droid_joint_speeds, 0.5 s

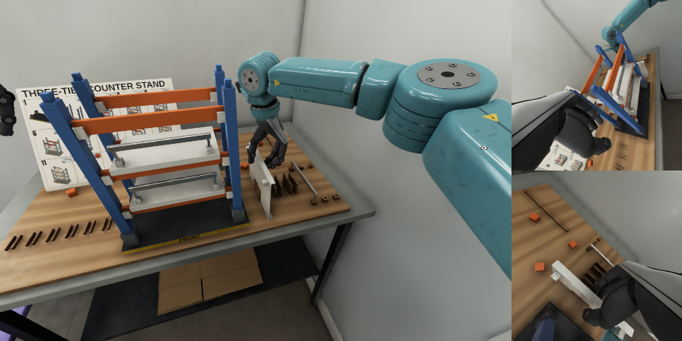R joints 117 19 -105 61 -81 95 -50, 628 -158 955, 0 45 -89, 0 -89 -45, 27, tips 15 25 124, 21 68 125, 5 68 125. L joints 127 56 -77 95 106 -85 5, 520 249 1154, 0 0 -100, -77 64 0, 26, tips 15 -26 124, 21 -67 125, 5 -67 125. Torso joints 214. Base. Head -16 38. Camera 191 -24 1280, 76 -22 -61, -27 -96 0

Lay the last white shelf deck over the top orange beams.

[0.00, 0.01, 0.00, 0.01, 0.00, 0.00, 0.00, 1.00, 0.005, 0.041, -0.012, 0.002, -0.025, -0.007, -0.001, -0.022, -0.010, 0.00, 0.00, 0.00, 0.00, 0.00, 0.00, 0.00, 0.73, 0.000, 0.000, 0.000, 0.000, 0.000, 0.000, 0.000, 0.000, 0.000, 0.000, 0.000, 0.000, 0.000, 0.00, 0.00]
